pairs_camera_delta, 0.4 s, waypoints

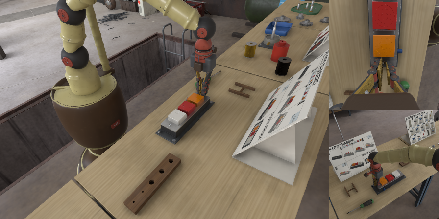R 164 -78 939, 8 76 65, -81 -33 49, 8. Base. Camera 628, -8 -76 -65

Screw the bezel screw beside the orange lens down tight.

position x=+3 y=+2 z=-2 rotation rx=+1.4 ry=+14.4 rz=+11.5 grip=+4 | base forward=+0 left=+0 turn_left=+0.0
